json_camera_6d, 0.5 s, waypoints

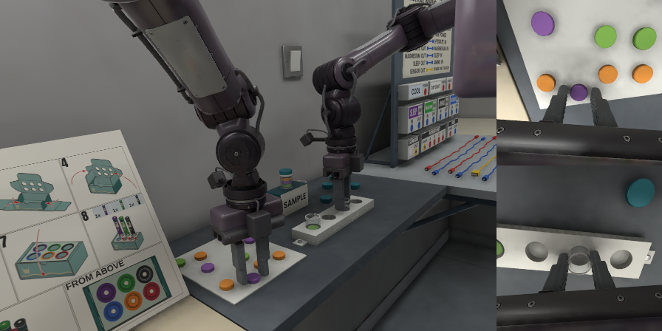R 219 84 799, 9 97 23, 56 -24 79, 29. L 7 176 573, 8 97 23, 85 -19 49, 31. Base. Camera 324, -9 -97 -23
{"right": {"position": [0.219, 0.084, 0.799], "rotation": [-0.825, -0.062, 0.562, 0.559, -0.241, 0.793], "gripper": 0.029}, "left": {"position": [0.007, 0.176, 0.573], "rotation": [-0.514, -0.156, 0.844, 0.854, -0.190, 0.485], "gripper": 0.031}, "base": [0.000, 0.000, 0.000]}

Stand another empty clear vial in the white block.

{"right": {"position": [0.218, 0.083, 0.800], "rotation": [-0.825, -0.061, 0.562, 0.559, -0.242, 0.793], "gripper": 0.040}, "left": {"position": [0.007, 0.178, 0.573], "rotation": [-0.514, -0.156, 0.843, 0.853, -0.191, 0.485], "gripper": 0.020}, "base": [0.000, 0.000, 0.000]}
